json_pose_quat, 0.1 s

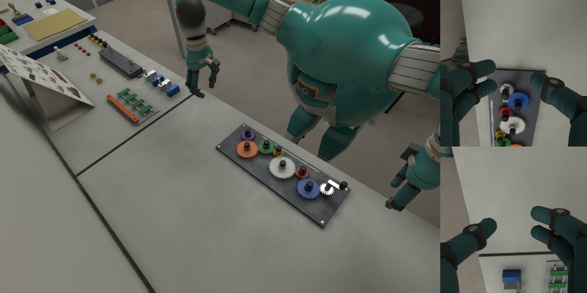R 443 -204 169, 0 0 -100, 99 12 0, 35, tips 0 -27 145, 12 26 146, -12 26 147. L 372 367 176, -1 0 -100, 99 11 -1, 35, tips 0 26 145, 12 -27 146, -12 -25 146. Base. Camera 747 326 639, -32 -52 -79, -77 62 -10
{"right": {"position": [0.443, -0.204, 0.169], "rotation": [0.001, -0.665, -0.747, -0.001], "gripper": 0.035, "thumb": [0.000, -0.027, 0.145], "index": [0.012, 0.026, 0.146], "middle": [-0.012, 0.026, 0.147]}, "left": {"position": [0.372, 0.367, 0.176], "rotation": [0.004, -0.668, -0.744, 0.003], "gripper": 0.035, "thumb": [0.000, 0.026, 0.145], "index": [0.012, -0.027, 0.146], "middle": [-0.012, -0.025, 0.146]}, "base": [0.000, 0.000, 0.000]}

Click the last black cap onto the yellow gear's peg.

{"done": true}
